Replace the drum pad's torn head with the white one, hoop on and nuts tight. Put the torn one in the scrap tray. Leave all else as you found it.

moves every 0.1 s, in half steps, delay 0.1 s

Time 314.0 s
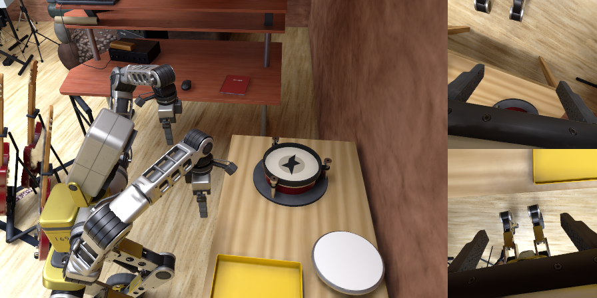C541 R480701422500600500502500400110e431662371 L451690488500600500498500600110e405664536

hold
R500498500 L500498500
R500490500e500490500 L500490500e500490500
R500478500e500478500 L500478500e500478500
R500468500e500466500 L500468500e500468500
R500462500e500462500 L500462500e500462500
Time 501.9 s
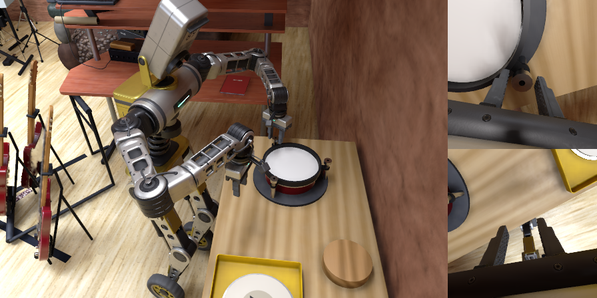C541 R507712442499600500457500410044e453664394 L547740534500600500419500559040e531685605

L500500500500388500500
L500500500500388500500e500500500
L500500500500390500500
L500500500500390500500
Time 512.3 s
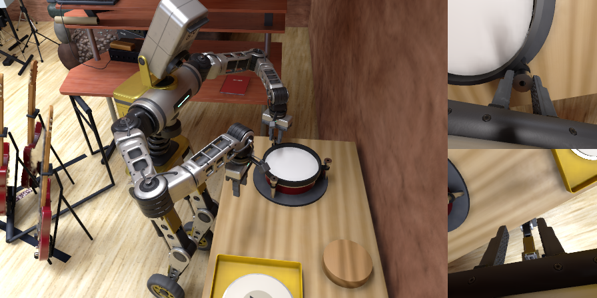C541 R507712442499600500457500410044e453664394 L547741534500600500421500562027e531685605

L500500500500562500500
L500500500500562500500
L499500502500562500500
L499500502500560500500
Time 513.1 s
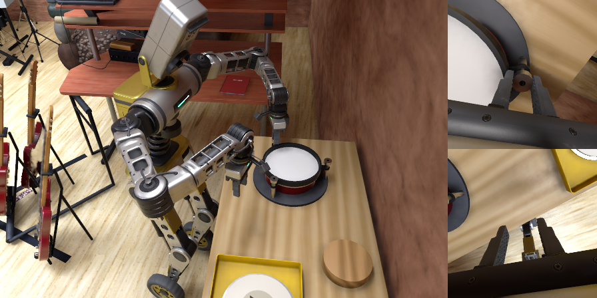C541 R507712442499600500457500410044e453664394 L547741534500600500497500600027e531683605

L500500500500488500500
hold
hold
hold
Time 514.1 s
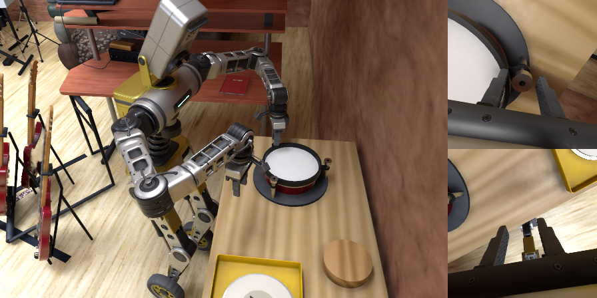C541 R507712442499600500457500410044e453664394 L547741534500600500496500600044e531683605

L500470500
L501446503
L498428506500496500500
L498422518500490500500
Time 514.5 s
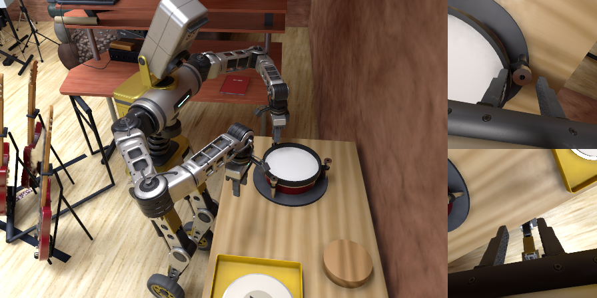C541 R507712442499600500457500410044e453664394 L547735534500600500495500600044e531681605

L496430536500480500500
L492446552500472500500
L490460560502468501500
L491468558502470501500
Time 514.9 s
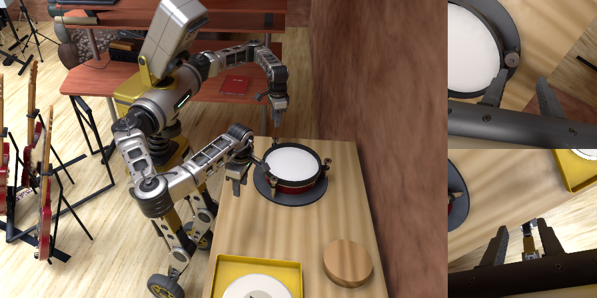C541 R507712442499600500457500410044e453664394 L546719543500600500479500598044e526675613

L492474552500472500500
L493478543500476500500
L494482534500480500500
L498490522500488500500
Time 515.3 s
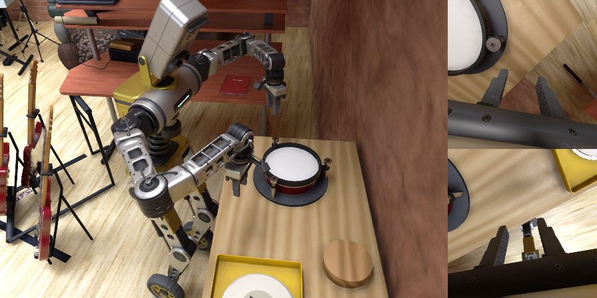C541 R507712442499600500457500410044e453664394 L545714553500600500462500592044e520672619

hold
hold
L500500500502500501500
hold
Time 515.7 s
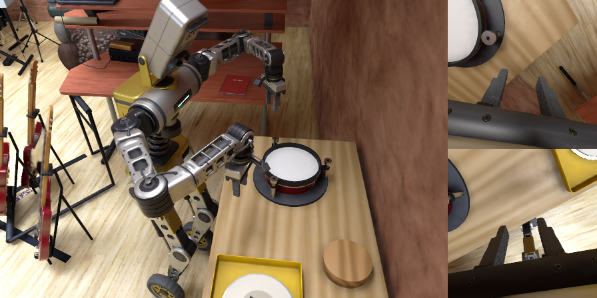C541 R507712442499600500457500410044e453664394 L544712556501600500457501590044e517671621

hold
hold
hold
hold
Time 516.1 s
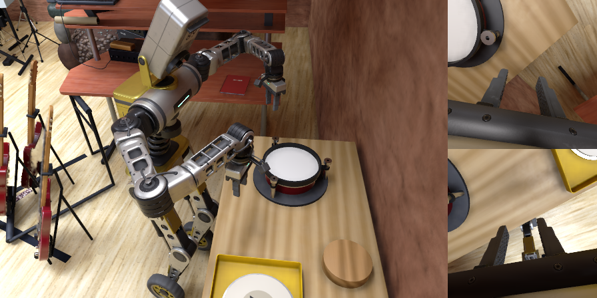C541 R507712442499600500457500410044e453664394 L544712556500600500457500590044e518671621

hold
hold
hold
hold
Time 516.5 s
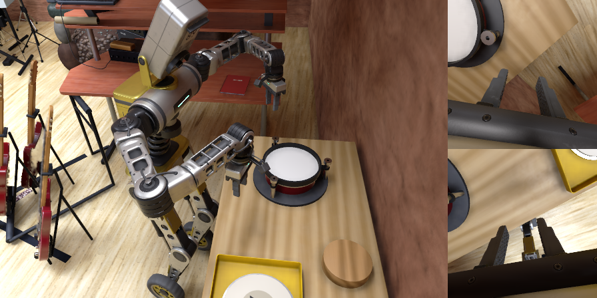C541 R507712442499600500457500410044e453664394 L544712556500600500457500590044e518671621

done
